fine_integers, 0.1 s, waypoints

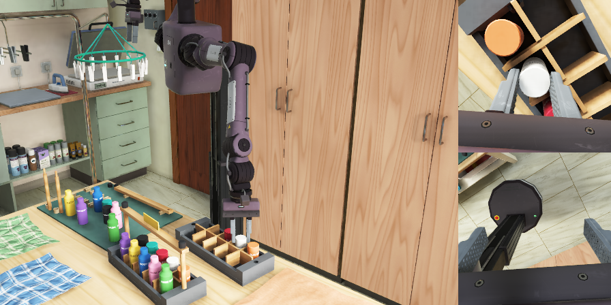R 223 -282 566, 12 6 -99, 2 -100 -6, 110. L 125 733 76, 6 16 -98, 94 -34 0, 34. Base. Camera 636 1920 827, -35 -87 -34, -93 37 0
22288,-28153,56574,-30771,-204,-1850,11000,12478,73311,7627,-24873,-17372,-2186,3378,0,0,0

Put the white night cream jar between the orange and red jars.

22247,-28256,56558,-30748,-197,-1854,11000,12444,73143,7485,-25009,-17248,-2119,4278,-14,-1,1
